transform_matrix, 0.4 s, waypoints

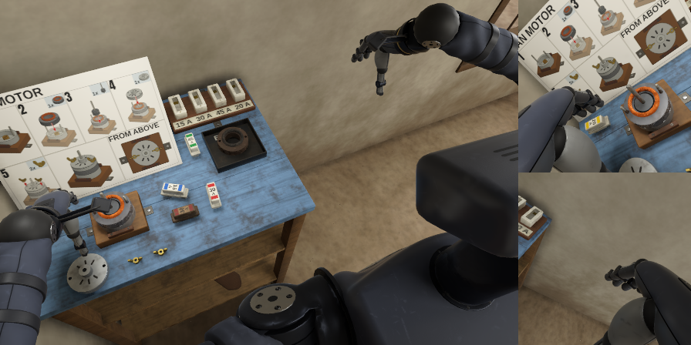R 541 -180 272, 0 0 -100, 100 0 0, 96, tips 15 -12 123, 21 106 124, 4 106 125, -13 107 122, -28 104 102. L 407 530 164, 0 0 -100, -99 -14 0, 96, tips 15 14 122, 22 -107 123, 4 -108 125, -13 -109 121, -28 -105 102. Base. Camera 16 292 844, 50 -20 -84, -32 -95 3
right matrix: 0.000 1.000 0.000 0.541 1.000 0.000 0.001 -0.180 0.001 0.000 -1.000 0.272; gripper: 0.096; thumb: 0.015 -0.012 0.123; index: 0.021 0.106 0.124; middle: 0.004 0.106 0.125; ring: -0.013 0.107 0.122; little: -0.028 0.104 0.102
left matrix: 0.141 -0.990 -0.002 0.407 -0.990 -0.141 0.004 0.530 -0.004 0.001 -1.000 0.164; gripper: 0.096; thumb: 0.015 0.014 0.122; index: 0.022 -0.107 0.123; middle: 0.004 -0.108 0.125; ring: -0.013 -0.109 0.121; little: -0.028 -0.105 0.102
base: 0.000 0.000 0.000

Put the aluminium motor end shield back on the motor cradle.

right matrix: 0.000 1.000 0.000 0.543 1.000 0.000 0.000 -0.179 0.000 0.000 -1.000 0.272
left matrix: 0.135 -0.991 0.000 0.362 -0.991 -0.135 -0.003 0.565 0.003 0.001 -1.000 0.095; thumb: 0.015 0.013 0.122; index: 0.022 -0.108 0.123; little: -0.029 -0.107 0.100
